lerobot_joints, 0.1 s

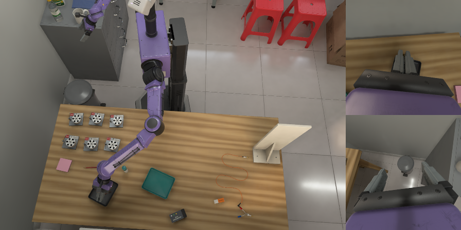R joints 122 73 60 134 42 71 41, 506 -226 1035, 65 10 -75, 15 -99 0, 94. L joints 137 91 29 64 47 51 40, 444 839 943, 33 62 -71, 88 -47 0, 7. Torso joints 758. Base. Camera 94 1042 2513, -7 -38 -92, -99 14 2
{"right_j1.pos": 122.1, "right_j2.pos": 72.7, "right_j3.pos": 60.4, "right_j4.pos": 134.0, "right_j5.pos": 42.3, "right_j6.pos": 71.4, "right_j7.pos": 41.4, "right_grip.pos": 100, "left_j1.pos": 136.8, "left_j2.pos": 90.6, "left_j3.pos": 29.0, "left_j4.pos": 64.2, "left_j5.pos": 46.9, "left_j6.pos": 51.2, "left_j7.pos": 40.4, "left_grip.pos": 7, "t1.pos": 757.6, "forward.pos": 0.0, "left.pos": 0.0, "turn_left.pos": 0.0}

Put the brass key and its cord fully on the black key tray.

{"right_j1.pos": 122.1, "right_j2.pos": 72.7, "right_j3.pos": 60.4, "right_j4.pos": 134.0, "right_j5.pos": 42.3, "right_j6.pos": 71.4, "right_j7.pos": 41.3, "right_grip.pos": 100, "left_j1.pos": 122.4, "left_j2.pos": 78.0, "left_j3.pos": 23.6, "left_j4.pos": 57.5, "left_j5.pos": 62.9, "left_j6.pos": 38.0, "left_j7.pos": 52.5, "left_grip.pos": 4, "t1.pos": 757.6, "forward.pos": 0.1, "left.pos": 0.0, "turn_left.pos": 0.0}
